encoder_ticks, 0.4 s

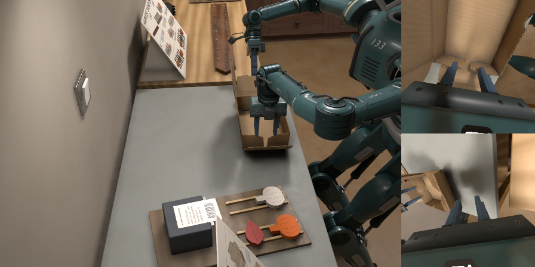R joints 64 71 -69 99 116 -73 21, 434 -277 74, -1 60 -80, -1 -80 -60, 30. L joints 95 32 -100 105 92 -82 -17, 435 98 74, 2 0 -100, -100 -1 -2, 48. Torso joints 345. Base. Camera 606 1173 927, 3 -78 -62, -100 0 -5
2773,2857,1268,3171,3366,1214,2284,30,3130,2409,915,3238,3090,1115,1853,48,345,0,0,2048

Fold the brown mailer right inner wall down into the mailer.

2843,2809,1215,3209,3340,1234,2377,38,3128,2409,914,3234,3093,1116,1848,49,341,0,0,2048
